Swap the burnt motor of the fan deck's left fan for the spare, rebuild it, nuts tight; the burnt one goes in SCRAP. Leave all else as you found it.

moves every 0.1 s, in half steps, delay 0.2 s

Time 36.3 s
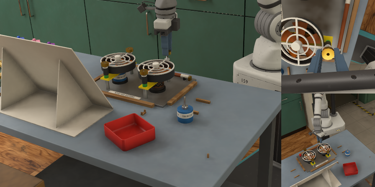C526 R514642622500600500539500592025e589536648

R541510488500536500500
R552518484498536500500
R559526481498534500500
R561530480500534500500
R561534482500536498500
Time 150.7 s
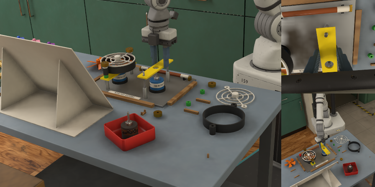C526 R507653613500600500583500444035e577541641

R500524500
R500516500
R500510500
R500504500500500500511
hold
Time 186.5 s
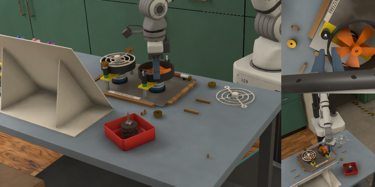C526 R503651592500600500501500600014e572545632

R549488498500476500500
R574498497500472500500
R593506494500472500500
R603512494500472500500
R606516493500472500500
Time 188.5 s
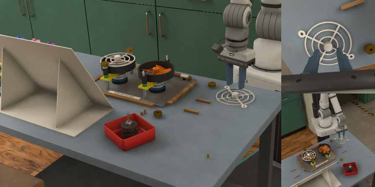C526 R566662588500600500431500573036e602535640

R500536500
R500540500
R500532500
R500518500
hold
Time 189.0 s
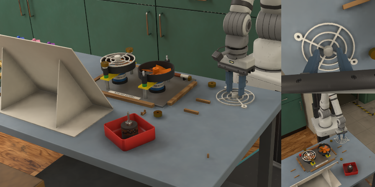C526 R566669588500600500431500573036e598536634

hold
R502498500500500500464
hold
R500500500
hold
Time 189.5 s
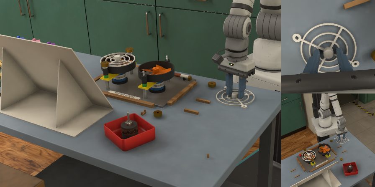C526 R566670588500600500431500573036e597537633

hold
hold
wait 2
R498482502500506500500
R493464503500512500500
R478448508500518500500
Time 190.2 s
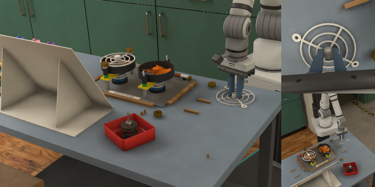C526 R566670588500600500431500573020e597537633

R459440512500522500500
R439438518500524500500
R426440522500526500500
R416446524500526500500
R413452525502524500500
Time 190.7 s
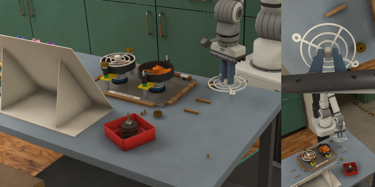C526 R556655591500600500447500585020e601534644

R411458527502524502500
R409462527502524502500
R409466527500526500500
R407470526500526500500
R407476528500524502500
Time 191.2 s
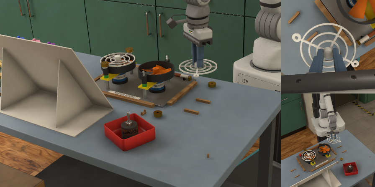C526 R532643598500600500468500595020e595535644

R409480529502524502500
R417490526502524500500
R429502520500524500500
R453512513500526500500
R474516507500524502500
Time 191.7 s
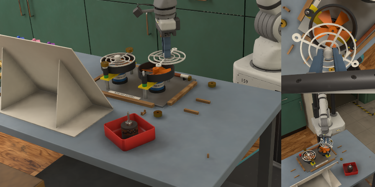C526 R511638605500600500489500599020e585538642

R489512502500514502500
hold
R500500500
hold
R500502500
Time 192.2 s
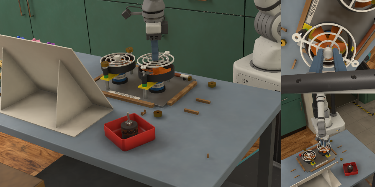C526 R503641607500600500504500600020e579540641

R500508500
R502514500
R502516500
R500516500
hold
R500504500
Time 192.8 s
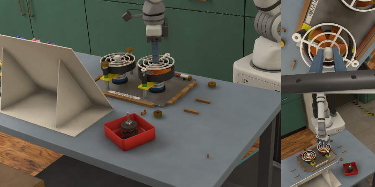C526 R503643607500600500504500600020e578540640

hold
hold
R500506500
R500512500
R500514500
R502512500
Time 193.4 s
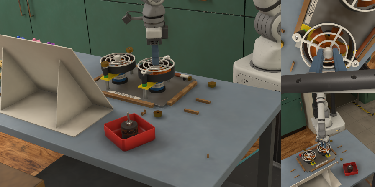C526 R503645607500600500504500600020e577541640

hold
R500504500500500500511
hold
hold
hold
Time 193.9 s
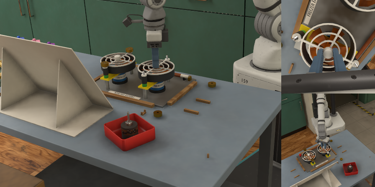C526 R503648607500600500504500600023e576541639

hold
hold
R502482500500498500509
R506466501
R522466502500496500500
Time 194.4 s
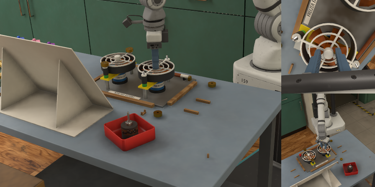C526 R503648607500600500504500600031e576541639

R542480502500492500500
R567498503500490500500
R586512507500492500500
R598526508500492500500
R601536506500492500500
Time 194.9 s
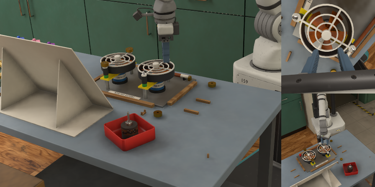C526 R514643607500600500498500600040e585538642

R601544506500492498500
R596548507500492498500
R586548507500492498500
R572546506500492500500
R550540504500492500500
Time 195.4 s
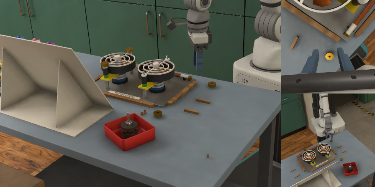C526 R541654609500600500491500600040e599534647

R530532502500492498500
R512518500
hold
hold
hold
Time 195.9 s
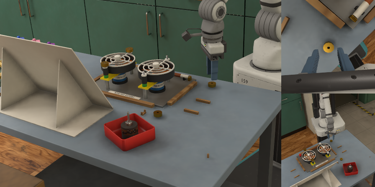C526 R551662610500600501485500599040e600534647

hold
R500512500
R502524500
R502532500
R500534500
R500528500
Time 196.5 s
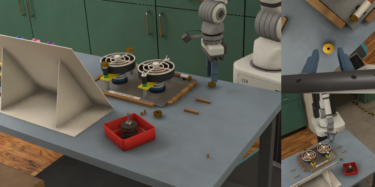C526 R551665610500600500485500599040e598535645

R500520500
R500510502
R500504500
R500500500
R500500500500500502460
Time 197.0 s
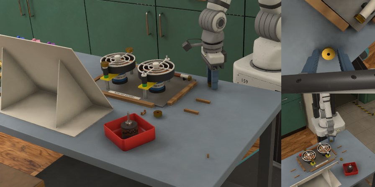C526 R551671610500600501485500599040e593536641

hold
hold
hold
hold
hold
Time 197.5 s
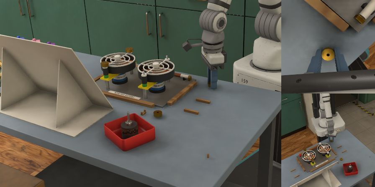C526 R551671610500600500485500599026e593536641

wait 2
R498482502
R489464504
R473448511500502500500
R454440517
R438434524
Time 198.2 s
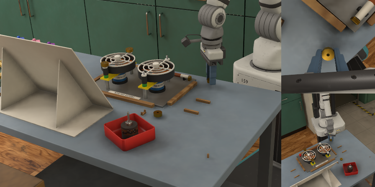C526 R548665611500600500485500599025e597535645

R427432526500502500500
R423432527
R421436529
R427446528500502500500
R436460524
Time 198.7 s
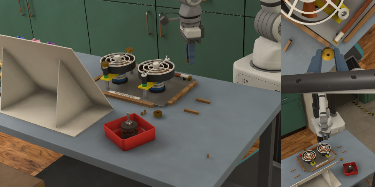C526 R531648617500600500487500599025e599534649

R454480517502502500500
R469496510
R485502505
hold
hold
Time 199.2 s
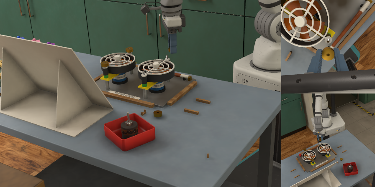C526 R518642622500600500488500599025e593535649

hold
R488502498
R478504498
R478504498
R486502497
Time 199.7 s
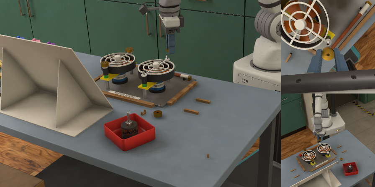C526 R515642622500600500488500599025e590536648

R494504499
R500510500
R500514500
R500514500
R500510500
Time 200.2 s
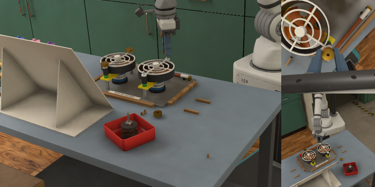C526 R513644622500600500488500599025e588536647

hold
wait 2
R500502500
R500504500
R500506500
R502506500500508500500
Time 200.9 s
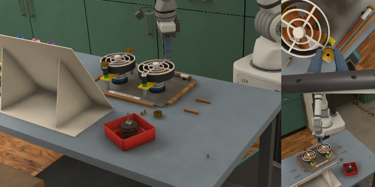C526 R513646622500600500488500599025e587537647

R500504500498546500500
R500504500498588500500
R500504500498608500500
R500504500498614500500
R502504500498614500500
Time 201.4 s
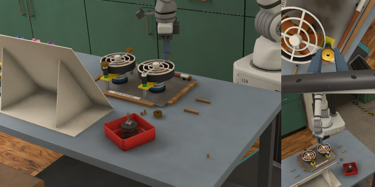C526 R513647622500600500521500598025e586537647

R502504500498614500500
R502504500498614500500
R502504500498614500500
R502504500498614500500
R502504500498614502500
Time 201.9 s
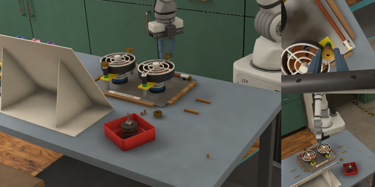C526 R513647622500600501595500531025e586537647

R502504500498612502500
R502504500498612500500
R502504500498614500500
R502504500498614500500
R502504500498614500500
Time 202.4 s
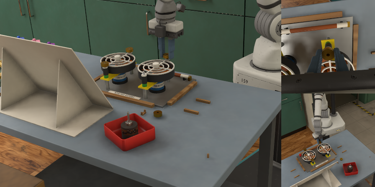C526 R513647622500600500567500426025e586537647

R502504500498614500500
R502504500498614500500
R502504498498614500500
R502504498496614499500
R502504498496614499500
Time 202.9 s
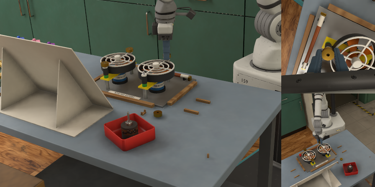C526 R513647622500600501479501402025e586537647

R502504498498614502500
R502504498498612502500
R502504498498612500500
R502504498498614500500
R502504498498614502500
